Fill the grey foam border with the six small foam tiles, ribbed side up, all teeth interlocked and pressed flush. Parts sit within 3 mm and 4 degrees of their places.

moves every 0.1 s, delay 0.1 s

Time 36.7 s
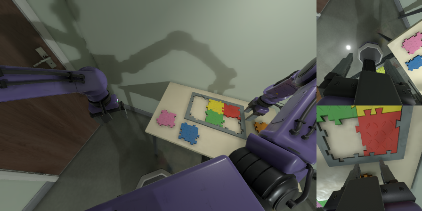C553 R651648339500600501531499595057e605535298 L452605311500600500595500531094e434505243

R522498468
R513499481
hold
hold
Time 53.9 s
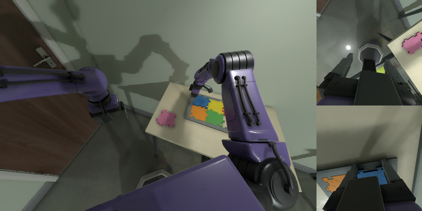C553 R568656388496600502539500592086e559547324 L452605311500600500595500531094e434505243

hold
hold
R500500500
R500496500
R503492499
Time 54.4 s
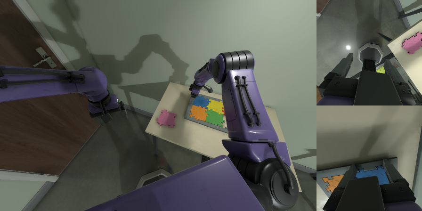C553 R568656387496600502539500592081e559547324 L452605311500600500595500531094e434505243

R516489493499500499500
R532489486499500497500
R546495480498500496500
R550501478499501496500
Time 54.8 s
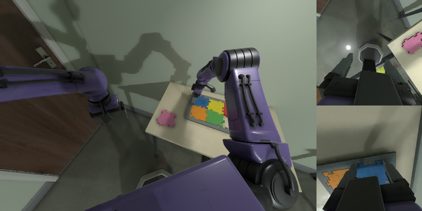C553 R575653385498600501539500592081e562543322 L452605311500600500595500531094e434505243

R539507483
R524510490e507503501
R510511495499500499500
R503511498
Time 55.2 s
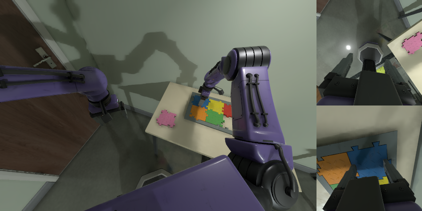C553 R585656380500600500539500592081e565543322 L452605311500600500595500531094e434505243

hold
R500505500
hold
hold
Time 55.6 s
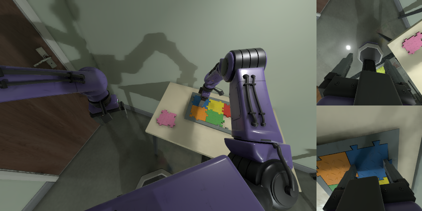C553 R585657381500600500539500592080e565545323 L452605311500600500595500531094e434505243

hold
R500493500500500500460
R499481499500501500460
R491474498500506500460
R479471495500513500481
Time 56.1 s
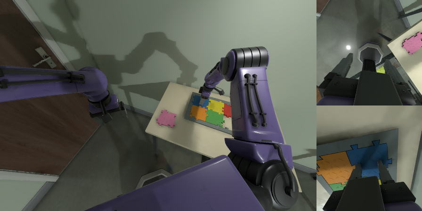C553 R585654380500600500540500592039e565543322 L452605311500600500595500531094e434505242

R458479489500526500500
R441488485500537500500
R428495482500546500500
R422499480499550500500e435491484
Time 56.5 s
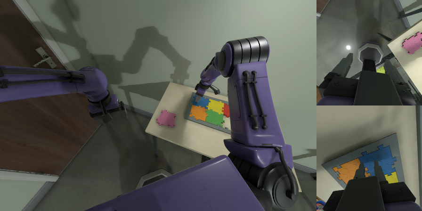C553 R570648377500600500567500575029e553535318 L452605311500600500595500531094e434505243

R420499479500551500500e433495481
R419500479500552500500e434499478
R419500479500552501500e441500476
R419501479500552501500e454499476
